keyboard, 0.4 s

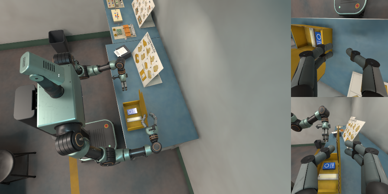R 109 1107 362, -23 9 97, 97 0 23, 24, tips 0 -20 145, 12 21 146, -12 20 146. L -82 1225 643, 11 91 -41, -22 42 88, 32, tips 0 25 145, 12 -24 146, -12 -24 146. Base. Camera 2167, 7 91 42, 100 -8 0

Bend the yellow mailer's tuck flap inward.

R> x8 thumb 0 5 1 index 0 -4 1 middle 0 -5 1
